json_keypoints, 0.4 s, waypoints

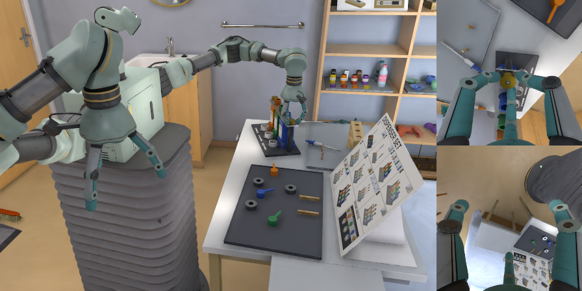R 278 -418 1175, 0 0 -100, 0 100 0, 142, tips 0 -82 147, 71 41 147, -71 41 147. L 511 428 955, 0 0 -100, -50 -86 0, 28, tips 0 22 146, 19 -15 146, -19 -5 145. Base. Camera 635 -894 1537, -27 84 -47, 95 30 -2
{"right": {"points": [278.6, -418.3, 1295.2, 278.2, -499.4, 1175.2, 278.3, -337.3, 1175.2], "thumb": [0.0, -81.9, 146.7], "index": [70.7, 40.8, 146.7], "middle": [-70.7, 40.8, 146.7]}, "left": {"points": [511.3, 428.1, 1075.2, 499.0, 406.9, 955.2, 523.4, 448.7, 955.1], "thumb": [0.0, 22.2, 145.8], "index": [19.4, -15.2, 146.5], "middle": [-19.0, -5.4, 145.0]}, "base": [0.0, 0.0, 0.000]}

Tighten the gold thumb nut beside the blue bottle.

{"right": {"points": [278.6, -417.6, 1295.4, 278.2, -498.8, 1175.5, 278.3, -336.7, 1175.3], "thumb": [0.0, -81.8, 146.7]}, "left": {"points": [513.8, 429.2, 1080.9, 504.4, 406.1, 961.0, 522.6, 451.8, 960.9], "thumb": [0.0, 21.9, 145.7], "index": [18.8, -15.4, 146.4], "middle": [-19.2, -9.1, 145.2]}, "base": [-0.1, 0.0, 0.000]}
